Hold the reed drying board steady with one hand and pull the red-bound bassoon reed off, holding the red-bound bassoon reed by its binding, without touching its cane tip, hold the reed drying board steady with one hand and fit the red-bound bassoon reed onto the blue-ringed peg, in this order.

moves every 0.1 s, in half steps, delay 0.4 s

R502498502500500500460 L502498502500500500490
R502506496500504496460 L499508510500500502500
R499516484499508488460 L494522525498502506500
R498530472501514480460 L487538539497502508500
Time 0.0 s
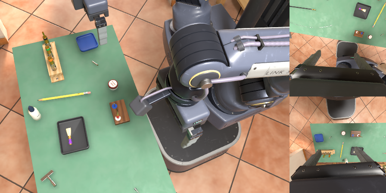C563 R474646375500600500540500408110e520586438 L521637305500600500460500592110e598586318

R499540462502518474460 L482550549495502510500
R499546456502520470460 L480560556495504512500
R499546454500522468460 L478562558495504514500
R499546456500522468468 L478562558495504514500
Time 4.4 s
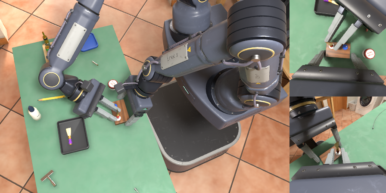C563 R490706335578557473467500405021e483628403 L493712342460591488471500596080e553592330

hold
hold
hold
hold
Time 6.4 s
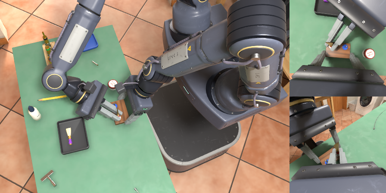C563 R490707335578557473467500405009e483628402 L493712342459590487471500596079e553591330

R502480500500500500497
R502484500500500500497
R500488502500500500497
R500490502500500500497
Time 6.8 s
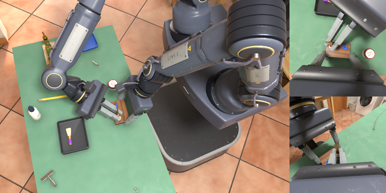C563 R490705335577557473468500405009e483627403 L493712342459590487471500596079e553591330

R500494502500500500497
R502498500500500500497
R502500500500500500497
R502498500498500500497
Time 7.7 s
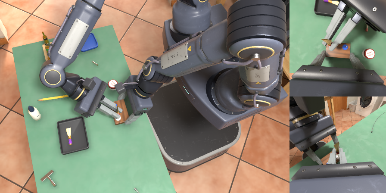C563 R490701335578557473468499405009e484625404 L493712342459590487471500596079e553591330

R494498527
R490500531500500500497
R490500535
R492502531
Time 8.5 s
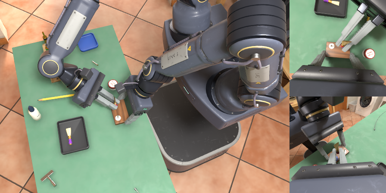C563 R488701344577557473467500406009e483623409 L493712342459590487471500596079e553591330

R502500500500500500497
R502500500500500500497
R502498500500500500497
R502498502500500500497
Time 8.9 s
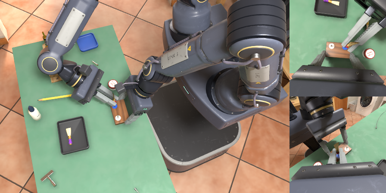C563 R487702345578557473467500406009e482623410 L493712342459590487471500596079e553591330

R502498502500500500497
R502498500500500500497
R502498500500500500497
R502500500500500500497
R500500500500500500497
R500500500500500500497
R502498502500500500497
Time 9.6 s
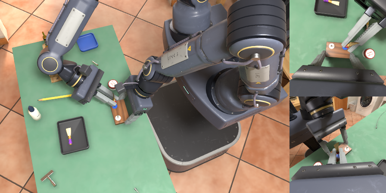C563 R487702345578557473467500406009e482623410 L493712342459590487471500596079e553591330

R502500502500500502497
R502502500500500502497
R502506500500500500497
R502510500500500500497
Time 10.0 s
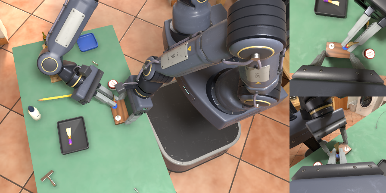C563 R487702345578557473467500406009e482623410 L493712342459590487471500596079e553591330

R500510500500500500497
R500510500500500500497
R502512502
R502512502
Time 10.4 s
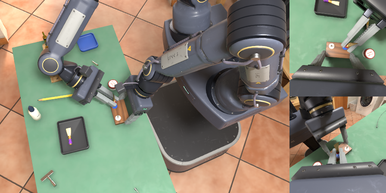C563 R487704345577557473467500406009e482624410 L493712342459590487471500596079e553591330

R502510502500500500497
R502508502
R502506502
hold
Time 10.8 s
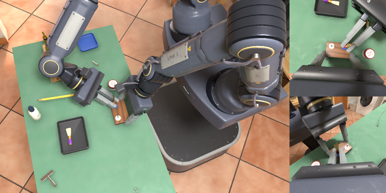C563 R487706345578557473467500406009e481625410 L493712342459590487471500596079e552591330

hold
hold
hold
R502498500
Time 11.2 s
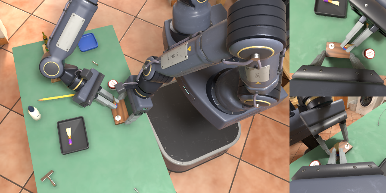C563 R487707345578557473467500406009e481626409 L493712342459590488471500596079e553591330

hold
R502498500500500500497
R502498500500500500497
R502498502500500500497
R502498502500500500497
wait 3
L502498500500500500500
hold
R500498500
hold
R500498500500500500512 L502500500500500500521
hold
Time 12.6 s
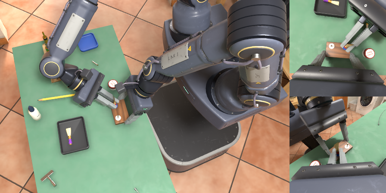C563 R487707345578557473467500406009e481626409 L493712342459590488471500596079e553591330

L502500502
R502498502
hold
hold
R496496502 L504494502
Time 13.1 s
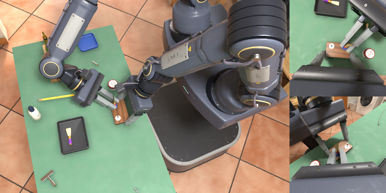C563 R487707345578557473467500406021e481626409 L493712342459590488471500596097e553591330

R484486507 L510484503
R471472510 L516470505
R461458515 L521454507
R457448517 L523442506
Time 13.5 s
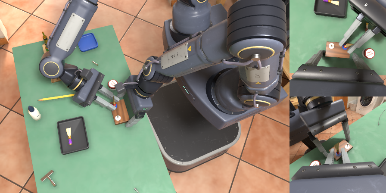C563 R487707345578557473467500406021e481626409 L494711342459590488471500596100e553591330

R459440517 L523436506
R467444512 L521442507
R473452510 L516452505
R482464507 L510466503
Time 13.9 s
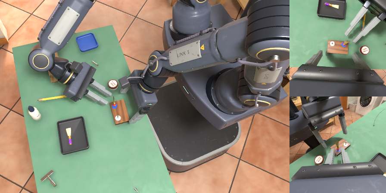C563 R478698348578557473467500406021e481624412 L497702344459590488471500596100e564588326

R492480505 L506480502
R498490502 L504490502500498500500
hold
hold
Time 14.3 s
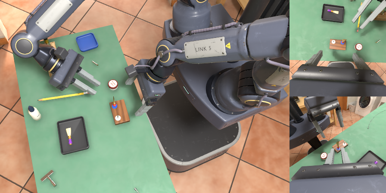C563 R472688351578557473467500406021e481623414 L501692345459590488472500596100e575586323

hold
hold
hold
hold
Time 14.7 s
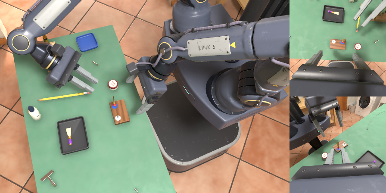C563 R472687351578557473467500406021e481623414 L501690345459590488471500596100e576585323

hold
hold
hold
hold
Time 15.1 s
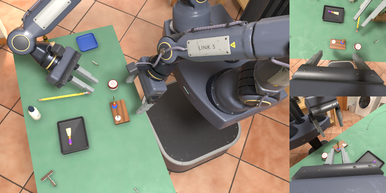C563 R472687351578557473467500406021e481623414 L501690345459590488471500596100e576585323

hold
hold
hold
hold
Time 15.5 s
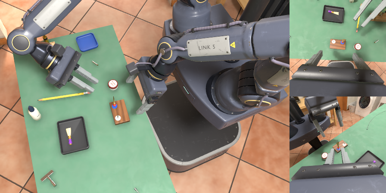C563 R472687351578557473467500406021e481623414 L501690345459590488471500596100e576585323

done
